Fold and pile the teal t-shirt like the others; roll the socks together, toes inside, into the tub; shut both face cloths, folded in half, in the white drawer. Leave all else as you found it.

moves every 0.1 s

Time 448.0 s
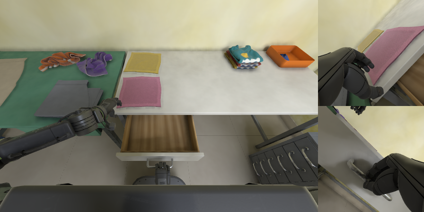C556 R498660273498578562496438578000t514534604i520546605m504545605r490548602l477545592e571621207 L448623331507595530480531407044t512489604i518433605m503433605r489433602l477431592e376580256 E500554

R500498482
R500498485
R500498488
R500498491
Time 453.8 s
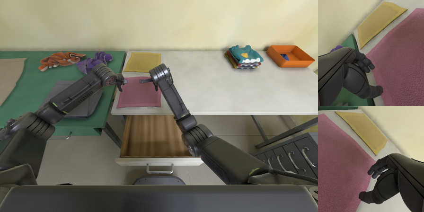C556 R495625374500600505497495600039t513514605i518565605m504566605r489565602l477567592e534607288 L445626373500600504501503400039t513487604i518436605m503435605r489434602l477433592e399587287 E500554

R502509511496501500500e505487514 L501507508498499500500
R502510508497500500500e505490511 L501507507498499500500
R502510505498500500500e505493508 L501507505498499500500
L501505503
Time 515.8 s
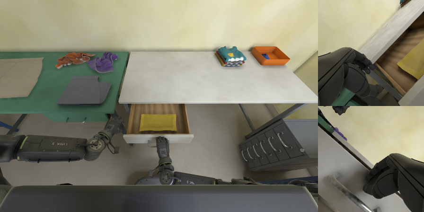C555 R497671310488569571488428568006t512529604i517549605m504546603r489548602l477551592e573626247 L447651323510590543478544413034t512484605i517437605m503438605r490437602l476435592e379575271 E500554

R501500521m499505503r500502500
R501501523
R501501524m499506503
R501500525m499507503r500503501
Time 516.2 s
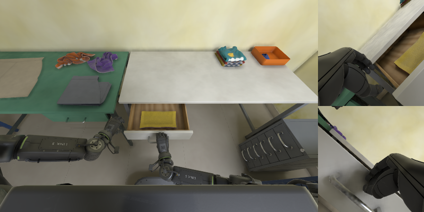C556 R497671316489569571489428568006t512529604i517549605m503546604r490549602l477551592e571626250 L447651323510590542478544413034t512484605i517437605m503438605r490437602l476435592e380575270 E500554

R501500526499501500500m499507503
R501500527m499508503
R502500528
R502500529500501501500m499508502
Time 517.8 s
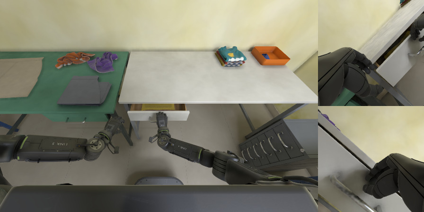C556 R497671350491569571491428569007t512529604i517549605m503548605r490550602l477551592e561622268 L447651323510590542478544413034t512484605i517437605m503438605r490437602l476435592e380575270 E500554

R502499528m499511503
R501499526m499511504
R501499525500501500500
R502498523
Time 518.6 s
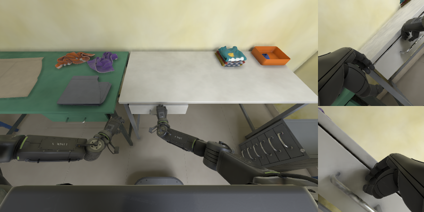C556 R497671364492569572492428569008t512529604i517549605m504549606r490550602l477551592e553619276 L447651323510590542478544413034t512484605i517437605m503438605r490437602l476435592e380574270 E500554

R502499515
R502499513
R502499511
R502499508
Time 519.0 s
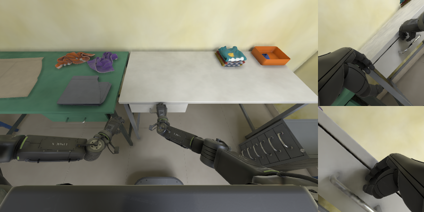C556 R497671368492569572492428569007t512529604i517549605m503548605r490550602l477551592e551617278 L447651323510590542478544413034t512484605i517437605m503438605r490437602l476435592e380574270 E500554

R502499506
hold
hold
Rm499512503
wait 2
R502500506m498513503
hold
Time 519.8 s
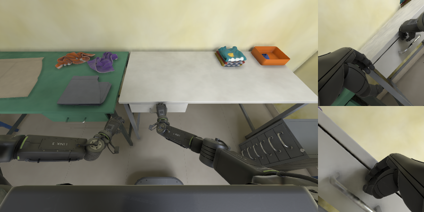C556 R497671368493569572492427568006t512529604i517549605m503547604r490549602l477551592e550617279 L447650323510590543478544413034t512484605i517437605m503438605r490437602l476435592e380575271 E500554

R502500507m498514504
R502500508m498515504r499502500
Rm499516505
R503500509
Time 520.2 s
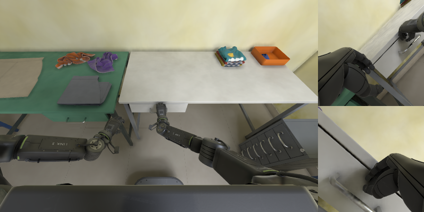C555 R497671369493569572492427568006t512529604i517549605m503546604r489548601l477551592e549617280 L447650323510590543478544413034t512484605i517437605m503438605r490437602l476435592e380575271 E500554

Rm499517505
Rm499518505r500504501
hold
Rm499519505
Rm499520505r500505502
Rm499521506
R502499507t501494500i500506500m499529504r500513502l500506500 Lt500505500i500495500m500495500r500495500l501495500
R502497503498500500500t501488500i500512500m499534502r500520501l500512500 Lt500510500i500490500m500489500r500489500l501490500
R502494499t500483500i500517500m499541499r500527499l500514500 Lt500515500i500485500m500484500r500486500l501488499
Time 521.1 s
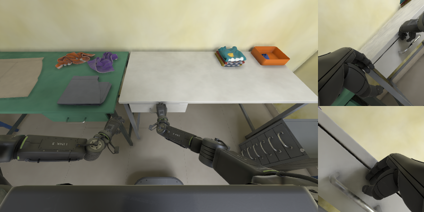C555 R497672368493569572493428569014t513525604i517554605m504550604r490552602l477556592e549617279 L447650323510590543478544413042t512488605i517433605m503434606r490433602l477430592e380575271 E500554

R502489496t500481501i500519501m499546497r500533498l499518500 Lt500518500i500483500m500482500r500482500l500488497
R502485493499500500500t500481500i500521500m499548495r500533497l500518498 Lt500518498i500484499m500482499r500483500l500489496
R503485491t500476499i501526498m499550492r500536494l500517496 Li500490499r500489500l499490495
R504485489498499500500t500480498i501524496m499547489r500539490l501513494 Li500494499r500493499l499493496
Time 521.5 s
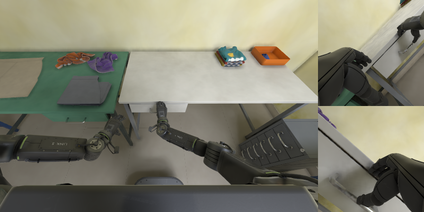C555 R497669364493570571493428569062t513502605i517575606m503577603r490579600l476578591e554619276 L447650323510590543478544413081t512508604i517414605m503413605r490413603l477416588e379574271 E500554

R507485487497498500500t500487498i501521495m499540489r500533490l501508496 Lm500498500
R510483484496498499500t500495499i500514495m499531490l500506497 Ll500499500
R515484477494497499500i500501500m500506499r499497503l499505497e538499489
R519482471494497499500i499495502m501481509r499485509
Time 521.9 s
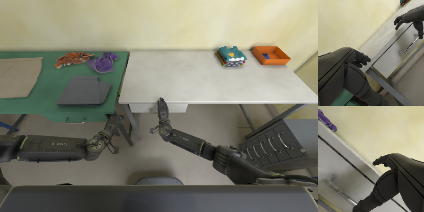C556 R500665359493572569492431572081t513490603i518596601m503615594r490611591l477585587e564620271 L447651322511590542478544413081t512510603i517411604m503410605r489410602l476412586e380574269 E500554

R523481468494496499500i500493503m501476511r499484509 Ll500499500
R525482468494496499500m500482507r500487506
R527483470494496499500i500498501m500491503
R528485471494496499500
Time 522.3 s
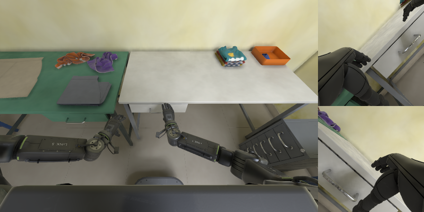C556 R508658348491577563488437576081t513490603i518590604m503591605r490592602l477585587e578618267 L447651322510590542478544413081t512510603i517411604m503411605r489410602l476413586e379574270 E500554

R529487472494496499500e541485488
R530488472494497499500e540482488
R531489473494497499500
R533490474494498499500
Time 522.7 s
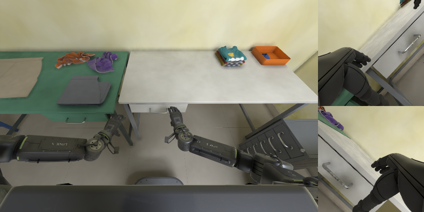C556 R517654338489582557484442580081t513490603i518589604m503590605r490591602l477585587e591612262 L447651322510590542478544413081t512510603i517411604m503411605r489410602l476413586e379574270 E500554

R534491476494497499500
R535492477494498499500
R535493478494498499500
R534494478494498499500
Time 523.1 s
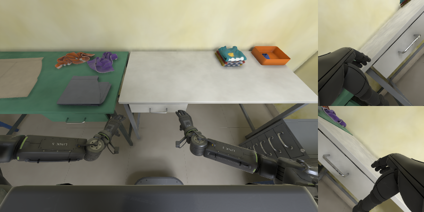C556 R528652331489586551481448583081t513490603i518589604m503590605r490591602l477585587e603605257 L447651323510590542478544413081t512510603i517411604m503411605r489410602l476413586e379574270 E500554

R533494480495498499500
R526496484496498499500
R516497490
Re506492501
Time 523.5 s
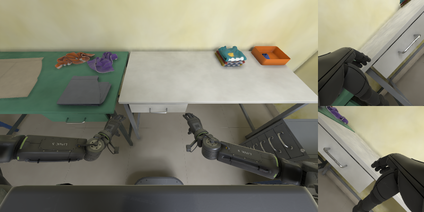C556 R537651325488588546479452585081t513490603i518589604m503590605r490591602l477585587e611597253 L446651323510590542478544413081t512510603i517411604m503411605r489410602l476413586e379574270 E500554

hold
hold
R500500499
hold
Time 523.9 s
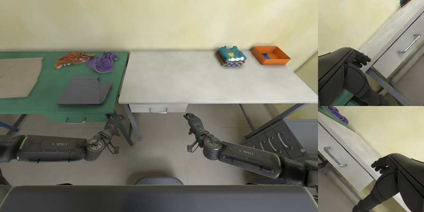C556 R538650325488588546479453586081t513490603i518589604m503590605r490591602l477585587e612596253 L447650323510590542478544413081t512510603i517411604m503411605r489410602l476413586e379574270 E500554

hold
hold
hold
hold
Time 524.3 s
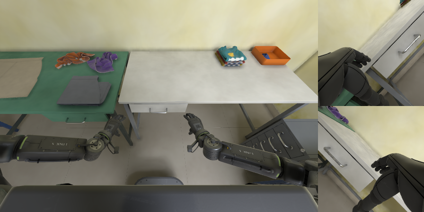C556 R538651325489588546479453586081t513490603i518589604m503590605r490591602l477585587e611596253 L447650323510590542478544413081t512510603i517411604m503411605r489410602l476413586e379574270 E500554

hold
hold
hold
hold
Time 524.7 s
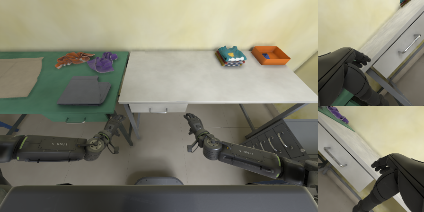C556 R538651325489588546479453586081t513490603i518589604m503590605r490591602l477585587e611596253 L447650323510590542478544413081t512510603i517411604m503411605r489410602l476413586e379574270 E500554

done
